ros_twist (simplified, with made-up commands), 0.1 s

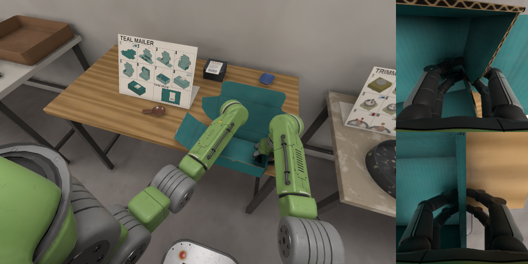R 550 -121 809, 14 0 -99, -2 -100 0, 10, tips 19 -13 145, 18 13 145, -18 14 145, -18 -13 145. L 558 105 796, 8 25 -96, 2 97 26, 0, tips 18 9 147, 18 -4 144, -18 -4 144, -18 10 147. Base. Camera 101 22 1500, 57 19 -80, 31 -95 0

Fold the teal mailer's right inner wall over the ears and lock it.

right_twist: {linear: {x: 0.000, y: 0.000, z: 0.000}, angular: {x: 0.00, y: 0.00, z: 0.00}}
right_gripper: {position: 0.017}
right_thumb: {thumb_x: 0.000, thumb_y: -0.033, thumb_z: 0.001}
right_index: {index_x: 0.000, index_y: 0.025, index_z: 0.000}
right_middle: {middle_x: 0.000, middle_y: 0.030, middle_z: 0.000}
right_ring: {ring_x: 0.000, ring_y: -0.024, ring_z: 0.000}
left_twist: {linear: {x: 0.000, y: 0.000, z: 0.000}, angular: {x: 0.00, y: 0.00, z: 0.00}}
left_gripper: {position: 0.000}
left_thumb: {thumb_x: 0.000, thumb_y: 0.000, thumb_z: 0.000}
left_index: {index_x: 0.000, index_y: 0.000, index_z: 0.000}
left_middle: {middle_x: 0.000, middle_y: 0.000, middle_z: 0.000}
left_ring: {ring_x: 0.000, ring_y: 0.000, ring_z: 0.000}
cmd_vel: {linear: {x: 0.000, y: 0.000}, angular: {z: 0.00}}
